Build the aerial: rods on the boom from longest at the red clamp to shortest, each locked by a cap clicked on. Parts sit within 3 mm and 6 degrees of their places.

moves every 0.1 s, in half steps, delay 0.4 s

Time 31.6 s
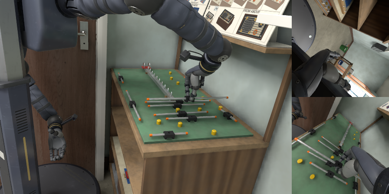C523 R547581457500600500475500597007t515531624i515563625m507544567r490540559l479540554e501499389 L418651459507452413453421540096t515512623i521394624m504394625r487393622l472396602e357590516

R473498602
R473500602m500501498r500501499l500501499
R473500602
R473498602
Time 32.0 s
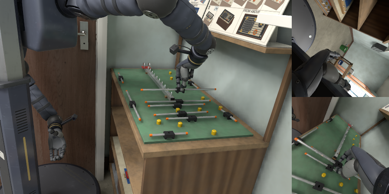C523 R542581477500600500475500597007t515531624i515563625m507544565r490541557l478541552e509501395 L418651459507452413453421540096t515512623i521394624m504394625r487393622l472396602e357590516

R473498599r500502499
R473500599
R473500602
R473498602
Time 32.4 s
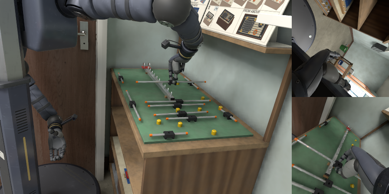C523 R535581502500600500475500597008t515531624i515563625m507545563r490542556l478542551e519507406 L418651459507452413453421540096t515512623i521394624m504394625r487393622l472396602e357590516

R473498602e534524586
R473500602e529522590
R473498602
R472500601
